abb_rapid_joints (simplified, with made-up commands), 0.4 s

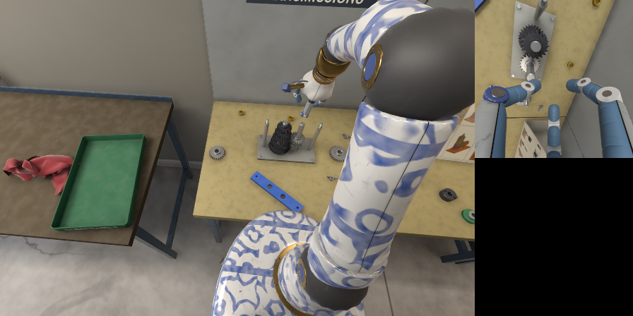R joints -8 19 -10 107 10 41 5, 543 6 909, 24 5 -97, 95 -23 22, 42, tips 0 -29 147, 25 15 147, -25 14 146. Torso joints 445. Base. Camera 5 159 1453, 51 6 -86, 12 -99 0
MoveAbsJ [-7.5,18.8,-10.0,107.3,9.5,40.8,5.2], v10, fine, tool0;
g_MoveTo 41.8;
Set_thumb [0.0,-29.2,146.7];
Set_index [25.1,14.6,146.7];
Set_middle [-24.6,14.4,146.3];
Set_torso [445.2];
Set_base [0.0,0.0,0.0];

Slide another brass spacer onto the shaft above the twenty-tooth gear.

MoveAbsJ [-4.0,28.6,-4.9,107.3,14.9,17.8,-0.8], v300, fine, tool0;
g_MoveTo 39.4;
Set_thumb [0.0,-28.2,146.7];
Set_index [24.1,13.6,146.7];
Set_middle [-23.6,14.4,146.3];
Set_base [-0.1,0.2,0.0];
